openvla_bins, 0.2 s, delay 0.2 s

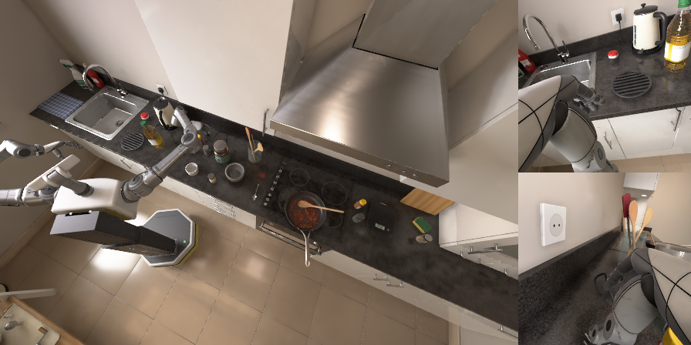R -418 -358 1571, 44 9 89, 86 22 -45, 37, tips 13 14 134, 16 88 135, 7 47 80, -11 43 71. L -1226 -119 1285, 28 48 83, -13 88 -47, 104, tips 9 10 133, 25 -113 135, 7 -112 136, -11 -113 131. Base. Camera 1338, 2 -46 -89

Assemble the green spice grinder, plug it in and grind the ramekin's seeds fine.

123 129 129 137 144 149 90 128 128 128 128 128 128 128 128 128 128 128 128 128 128 128 128 128 128 255 128 128 128 128 128 128 128 128 128 128 128 128 128 128 128
